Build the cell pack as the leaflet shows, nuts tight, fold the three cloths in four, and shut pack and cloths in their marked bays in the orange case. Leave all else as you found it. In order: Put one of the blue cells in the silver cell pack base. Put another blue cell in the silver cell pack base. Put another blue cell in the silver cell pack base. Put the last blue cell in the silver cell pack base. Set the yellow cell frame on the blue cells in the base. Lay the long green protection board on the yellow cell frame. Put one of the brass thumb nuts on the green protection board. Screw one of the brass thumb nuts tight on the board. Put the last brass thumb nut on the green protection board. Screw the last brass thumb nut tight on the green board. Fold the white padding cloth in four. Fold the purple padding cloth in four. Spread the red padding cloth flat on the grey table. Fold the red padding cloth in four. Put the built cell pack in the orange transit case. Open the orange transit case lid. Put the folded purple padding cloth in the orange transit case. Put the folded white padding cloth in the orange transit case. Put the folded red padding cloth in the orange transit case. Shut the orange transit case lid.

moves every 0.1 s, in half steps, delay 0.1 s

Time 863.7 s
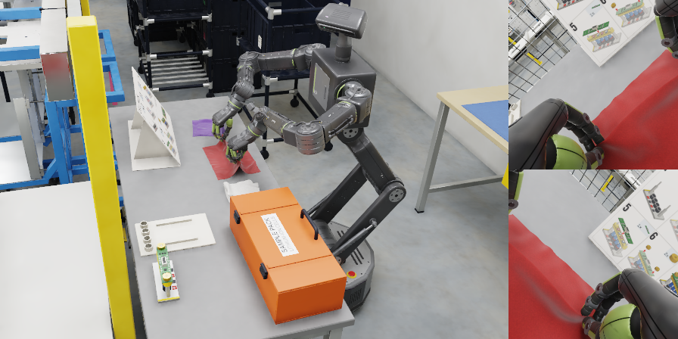C534 R475805762501600501410501456000t517543622i524556625m505554623r490543556l478541551e502757850 L491802717500600500599500515000t517456622i523442625m507443624r490457556l478458551e553740654

R485482498 L480482498500502500500
R479478498500502500500 L472476496
R474474495 L467472493500502500500
R471470494500502500500 L464470492
R467466495e496494493 L462468493501502502500e490480509
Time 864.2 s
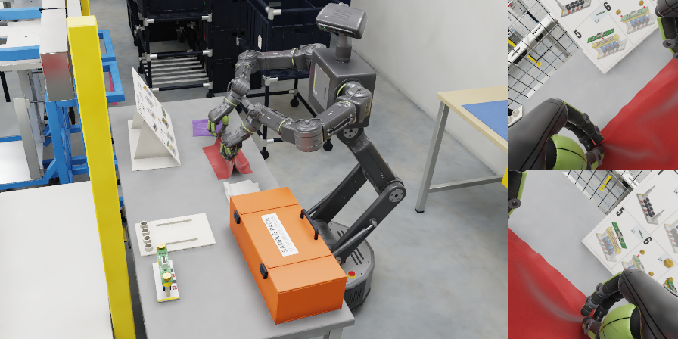C534 R470801761501600501410501457000t517543622i524556625m505554623r490543556l478541551e501755849 L485797715500600500599500514000t517456622i523442625m507444624r490457556l478458551e552737655

R468466497501504502500e491476490 L463470495501504502500
R470470497 L463470495
R469468495498502501500 L464470492500502500500
R467466495498502501500 L462466493
R467468495 L462468493501502502500
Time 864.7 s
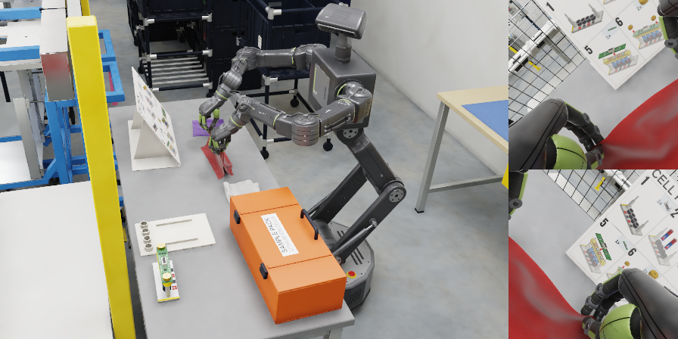C534 R460792760501600501409501459000t517543622i524556625m505554623r490543556l478541551e499750845 L474789713500600500599500511000t517456622i523442625m507444624r490457556l478458551e549733657

R469466495500504500500 L462470493501504502500
R470468497 L464470492
R472470496501502502500 L467470493498502501500e484482517
R476474497 L469474495
R485482498 L478480496
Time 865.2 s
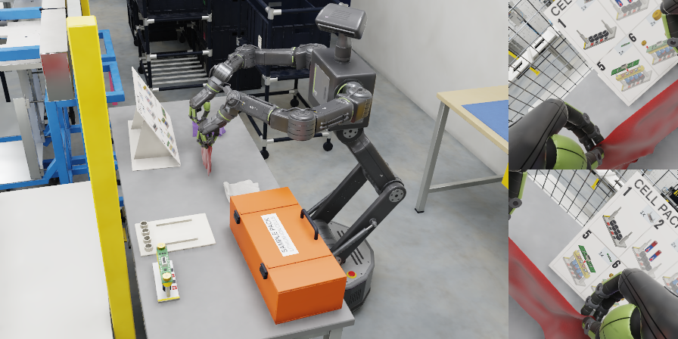C534 R451784758501600501408501461000t517543622i524556625m505554623r490543556l478541551e497746841 L463781711500600500600500509000t517456622i523442625m507443624r490457556l478458551e545730661

R492488500498502501500 L489488499
R498492501 L498492499
hold
L502498499
hold
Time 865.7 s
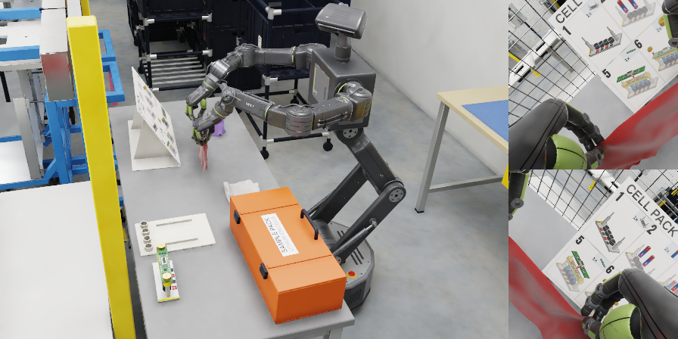C534 R448782758500600500408500462000t517543622i524556625m505554623r490543556l478541551e497745840 L460779711500600500600500509000t517456622i523442625m507443624r490457556l478458551e544729663

hold
hold
hold
L502498501500502500500
hold
